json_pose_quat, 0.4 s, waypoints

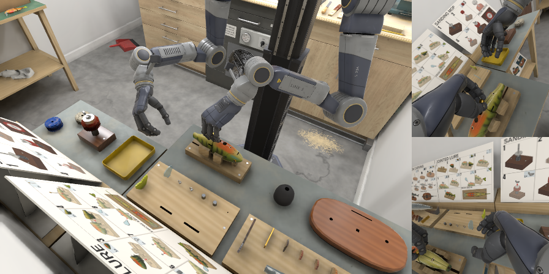R 482 -181 986, 0 75 -67, 100 0 0, 38, tips 15 20 124, 21 73 125, 4 73 125, -13 74 121, -28 76 110. L 414 -29 986, 4 -2 -100, -86 51 -4, 3, tips 15 -36 125, 21 -55 125, 4 -53 126, -12 -48 122, -28 -50 110. Base. Camera 878 237 1569, -56 -35 -75, -55 84 2
{"right": {"position": [0.482, -0.181, 0.986], "rotation": [0.288, -0.646, -0.645, -0.289], "gripper": 0.038, "thumb": [0.015, 0.020, 0.124], "index": [0.021, 0.073, 0.125], "middle": [0.004, 0.073, 0.125], "ring": [-0.013, 0.074, 0.121], "little": [-0.028, 0.076, 0.110]}, "left": {"position": [0.414, -0.029, 0.986], "rotation": [0.010, -0.497, 0.868, -0.018], "gripper": 0.003, "thumb": [0.015, -0.036, 0.125], "index": [0.021, -0.055, 0.125], "middle": [0.004, -0.053, 0.126], "ring": [-0.012, -0.048, 0.122], "little": [-0.028, -0.050, 0.110]}, "base": [0.000, 0.000, 0.000]}

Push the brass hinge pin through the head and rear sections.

{"right": {"ring": [-0.012, 0.073, 0.121]}, "left": {"position": [0.414, -0.028, 0.977], "rotation": [0.010, -0.497, 0.867, -0.019], "gripper": 0.000, "thumb": [0.014, -0.044, 0.123], "index": [0.020, -0.052, 0.124], "middle": [0.004, -0.047, 0.123]}}
